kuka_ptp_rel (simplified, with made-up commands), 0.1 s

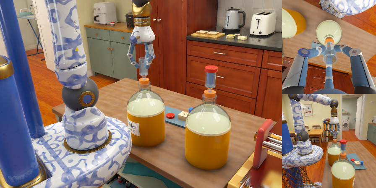R joints 4 -8 13 118 3 71 -82, 360 58 1163, -1 1 -100, 0 100 1, 28, tips 0 -19 146, 20 12 145, -21 12 146. Torso joints 593. Base. Camera -231 -695 1467, 55 73 -41, 78 -62 -6

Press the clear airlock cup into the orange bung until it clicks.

PTP_REL {A1 -0.05, A2 0.43, A3 0.05, A4 0.62, A5 -0.08, A6 -1.01, A7 0.10}
GRIP(12.9)
SET_thumb({thumb_x -1.0, thumb_y 1.3, thumb_z -1.1})
SET_index({index_x -1.3, index_y -1.0, index_z -1.3})
SET_middle({middle_x 1.0, middle_y -0.2, middle_z -1.1})
